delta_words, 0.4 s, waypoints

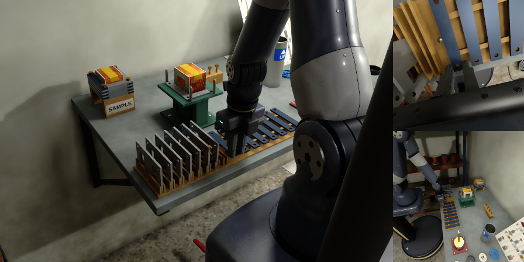R 104 540 687, -2 100 2, 82 0 57, 18. Base. Camera 566, 1 58 82, 100 -1 0

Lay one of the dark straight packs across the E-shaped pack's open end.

R right 11 up 134 away 34 tipaway 0 close 18 B500500500
